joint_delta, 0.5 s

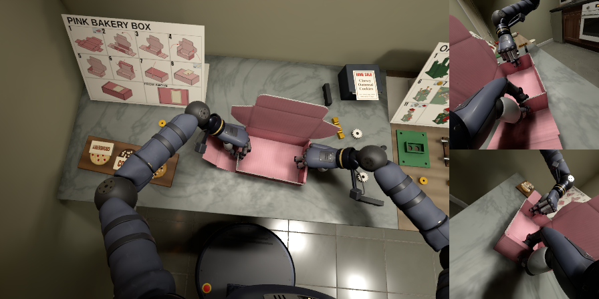R joints 32 41 -53 96 83 -55 -52, 458 -105 45, 3 12 -99, 12 99 12, 4, tips 17 39 122, 23 58 123, 6 58 123, -11 44 56, -22 42 51. L joints 49 36 -68 73 111 -69 -65, 472 119 48, -30 -15 -94, -4 99 -15, 0, tips 15 -39 124, 24 -52 125, 7 -52 125, -10 -43 56, -22 -42 51. Torso joints 844. Base. Camera 244 155 947, 26 1 -97, 10 -100 1

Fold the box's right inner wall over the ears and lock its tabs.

R531467454477415458572496t500512496i499496499m499498499r500500501l500500500 L500490496478501493495500t500483493i498507497m499511494r500500500l500500501 T498 B500500500
